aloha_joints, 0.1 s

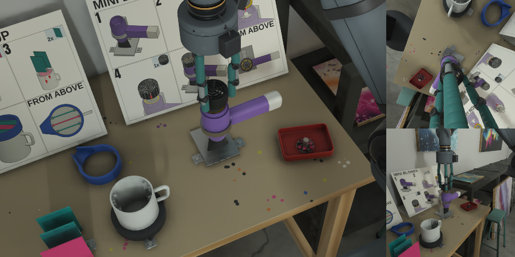R joints 6 -30 29 94 -16 68 -158, 559 149 198, -3 3 -100, 31 95 2, 57. Torso joints 799. Camera -66 371 938, 60 -16 -79, -38 -92 -9
[0.104, -0.524, 0.509, 1.637, -0.279, 1.186, -2.762, 0.44, 0.799]

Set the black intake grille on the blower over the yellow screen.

[0.123, -0.529, 0.533, 1.660, -0.228, 1.130, -2.778, 0.37, 0.799]
